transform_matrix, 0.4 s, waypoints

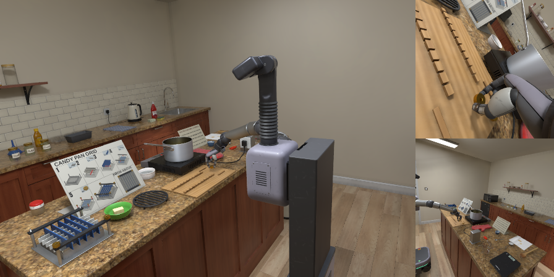R 601 -400 50, 0 0 -100, 94 34 0, 10, tips 12 23 104, 14 53 106, 5 37 56, -8 34 51. Base. Camera -354 925 657, 57 -78 -26, -82 -57 -8
matrix: -0.342 0.940 0.005 0.601 0.940 0.342 -0.001 -0.400 -0.002 0.004 -1.000 0.050; gripper: 0.010; thumb: 0.012 0.023 0.104; index: 0.014 0.053 0.106; middle: 0.005 0.037 0.056; ring: -0.008 0.034 0.051
base: 0.000 0.000 0.000

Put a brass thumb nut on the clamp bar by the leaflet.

matrix: -0.331 0.943 0.011 0.604 0.943 0.332 -0.027 -0.404 -0.030 0.001 -1.000 0.145; gripper: 0.000; thumb: 0.014 0.037 0.101; index: 0.015 0.039 0.101; middle: 0.005 0.038 0.053; ring: -0.008 0.035 0.048
